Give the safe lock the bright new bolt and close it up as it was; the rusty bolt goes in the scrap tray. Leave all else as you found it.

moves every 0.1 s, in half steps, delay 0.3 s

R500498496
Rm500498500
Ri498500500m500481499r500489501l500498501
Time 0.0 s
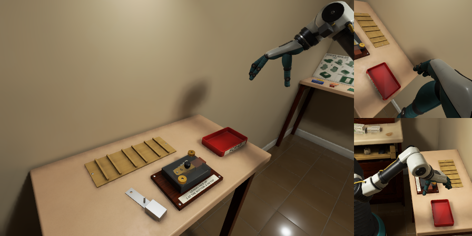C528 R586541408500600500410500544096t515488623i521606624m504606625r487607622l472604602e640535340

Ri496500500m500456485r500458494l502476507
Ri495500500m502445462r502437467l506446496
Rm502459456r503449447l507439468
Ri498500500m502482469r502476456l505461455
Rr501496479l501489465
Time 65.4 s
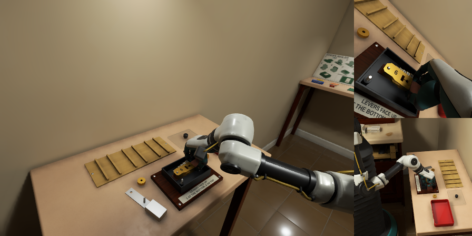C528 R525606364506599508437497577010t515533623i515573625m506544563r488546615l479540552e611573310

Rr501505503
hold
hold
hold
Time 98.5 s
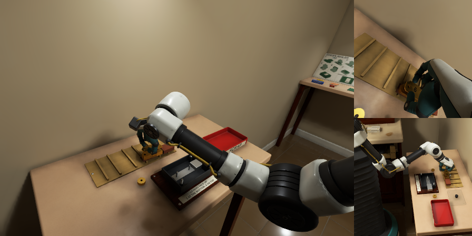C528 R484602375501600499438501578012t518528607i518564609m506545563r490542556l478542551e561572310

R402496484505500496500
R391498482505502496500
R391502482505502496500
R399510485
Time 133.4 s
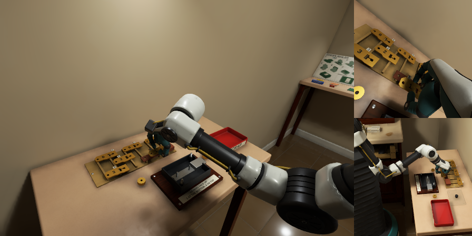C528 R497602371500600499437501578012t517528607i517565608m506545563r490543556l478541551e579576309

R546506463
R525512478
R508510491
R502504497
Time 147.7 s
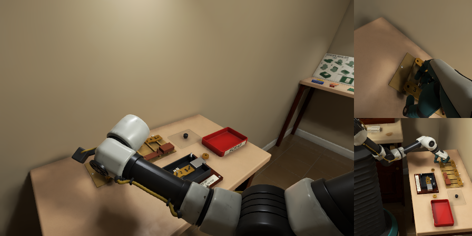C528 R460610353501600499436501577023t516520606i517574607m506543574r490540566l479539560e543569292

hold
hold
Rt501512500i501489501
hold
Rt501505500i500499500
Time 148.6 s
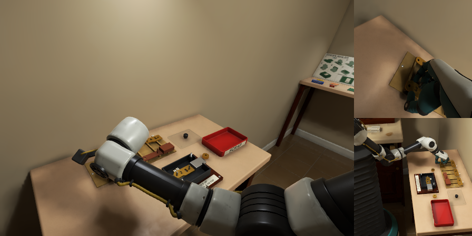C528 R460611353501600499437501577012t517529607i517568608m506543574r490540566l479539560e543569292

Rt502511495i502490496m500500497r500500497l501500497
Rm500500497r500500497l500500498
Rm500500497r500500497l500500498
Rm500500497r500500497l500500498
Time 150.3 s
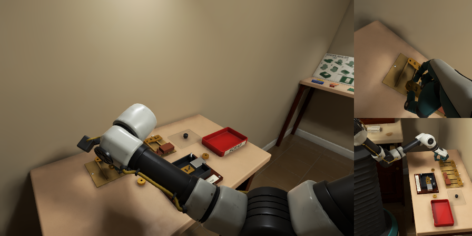C528 R468601354500600499437501577011t517529607i518566607m506545563r490543556l478542551e550573292

R611496503
R614498502
R604502503501500498500
R589508501
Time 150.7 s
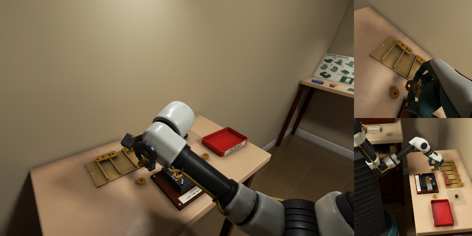C528 R490599355501600500437501577011t517529607i518566607m506545563r490543556l478542551e570579294

R561512500
R533520499499500497500
R510518499
R501510498
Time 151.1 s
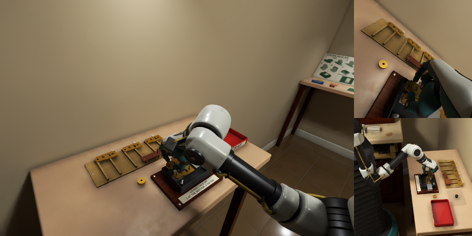C528 R510601356502600501437500577011t517529607i518566607m506545563r490543556l478542551e591580299

hold
hold
hold
hold
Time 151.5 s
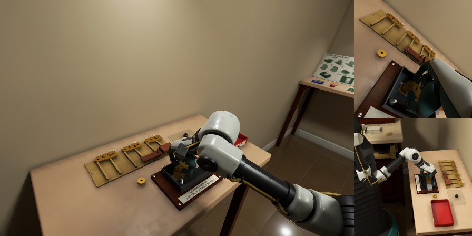C528 R512604356503600501437501577011t517529607i518566607m506545563r490543556l478542551e593580299

hold
R497498498
hold
R497498498
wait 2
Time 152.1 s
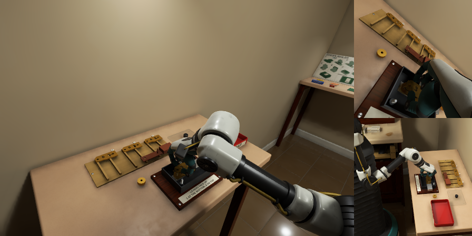C528 R512604356503600500437501577011t517529607i518566607m506545563r490543556l478542551e593580299

R501500498499500502500
R501502498499502502500
R501502498499502502500
R499502497
R499504497
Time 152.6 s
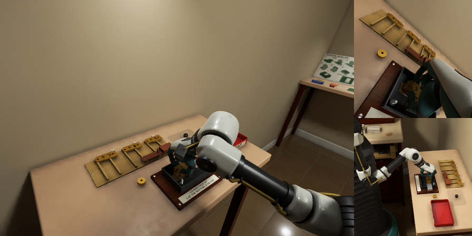C528 R512604356502600500437501577011t517529607i518566607m506545563r490543556l478542551e594580299

R499504497
hold
hold
hold
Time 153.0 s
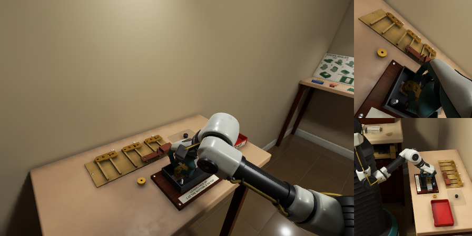C528 R512605356502600500437501578011t517529607i518566607m506545563r490543556l478542551e594580299

Rt501505498i501495498
Rt501500500i500499500
Rt500498500i500502500
R498494499t499495501i499505500
R497482501t499493500m500499503r500499502l500499501
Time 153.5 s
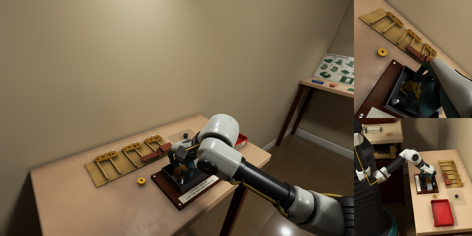C528 R512606356502600500437501578011t518529607i518566607m506545563r490543556l478542551e594580299

R493470507m500499506r500497503l501497503
R480468532m500500507r500498506l500498504
R465476561m500500506r500499504l501499506
R451486587500498500500m500500505l501500505
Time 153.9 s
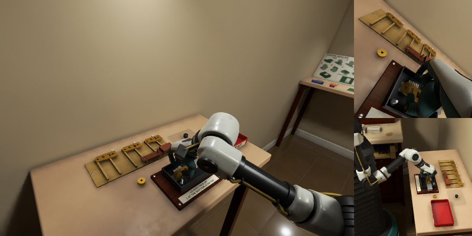C528 R512603356501600500437501578019t517523607i517571608m506544566r490541557l478541552e593579300

R441494600m500500504r500501504
R437496607499498502500l500500502
R438498605r500500502
R440502604501498503500r500500502
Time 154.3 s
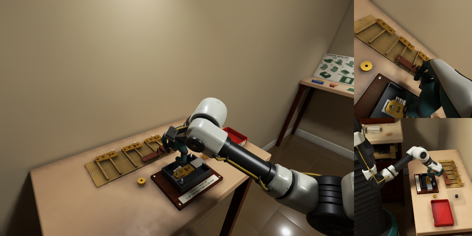C528 R504600371502600499437502577020t517522607i517571608m506543573r490541562l479540558e584575312

R443512601r500499501l500499501
R452524586502498501500
R461534567
R476536539
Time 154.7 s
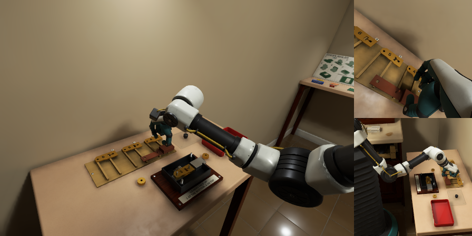C528 R492602392501600498436502577020t517522607i517571608m506544574r490541565l478539559e567567323

R487530518
R496516502
hold
R502498497
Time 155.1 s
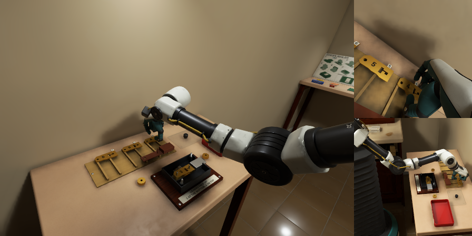C528 R486608402501600498435502576020t517522607i517571608m506544574r490540566l478539560e556560326

hold
hold
hold
hold
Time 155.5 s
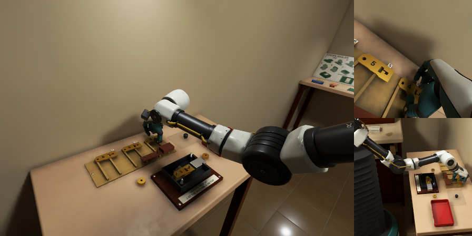C528 R486610402501600499435501576020t517522607i517571608m506544574r490540566l478539560e556560326

R502494497
hold
hold
R502496497
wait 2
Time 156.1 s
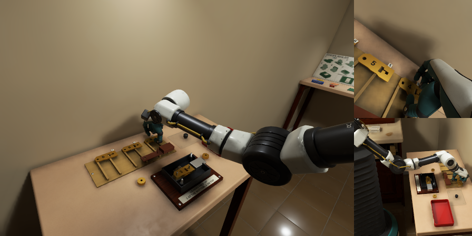C528 R486610402501600499435501576020t517522607i517571608m506544574r490540566l478539560e556560325

R501502498500502500500
R501510498500504500500
hold
R500500496502502501500
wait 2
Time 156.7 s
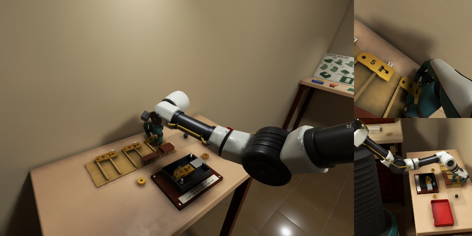C528 R486611402501600498437502577020t517522607i517571608m506544574r490540566l478539560e556560325

hold
Rt500505499i500495500
hold
Rt500505500i500495500
R501496498t500499500i500499500
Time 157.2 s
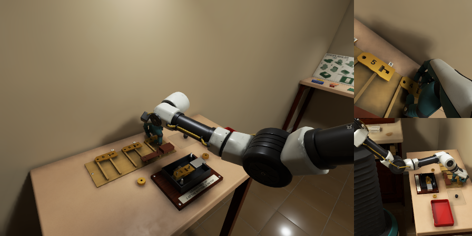C528 R486611402500600499437501578020t517522607i517571608m506544574r490540566l478539560e556561325

Rt500503499i501496498m500500499r500500499l501501499
Rt501507497i502492496m500500497r500500497l501500497
Rt501511496i502490495l501501497
Rt501510496m500500497r500500497
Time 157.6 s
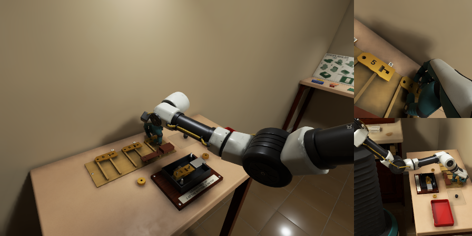C528 R486611402500600499437501578016t517525607i517567608m506544574r490540565l478539560e556561325

Rt501511496i502488496m500500497r500500497l501500497
Rm500500497l500500498
Rm500500497r500500497l500500498
Ri501489495m500500497r500501497l500500498
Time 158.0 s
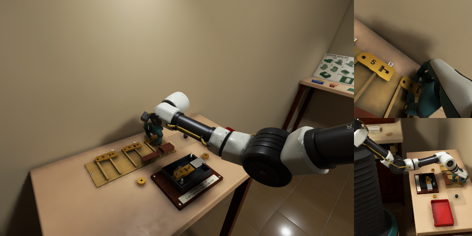C528 R486611402500600499437501578015t517525607i518567608m507544570r490540562l479540556e556561325

hold
Rt501512495m500500497r500501498l500501498
R502492497
R502484497
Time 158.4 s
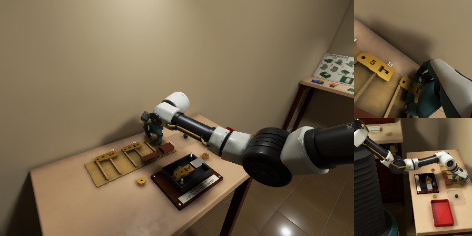C528 R486611402500600499437501578015t517525607i518567608m507544566r490541558l479540553e556561325

R505470491m500501498r499501499l500501499
R512456481
R524454461
R539458440r500501499
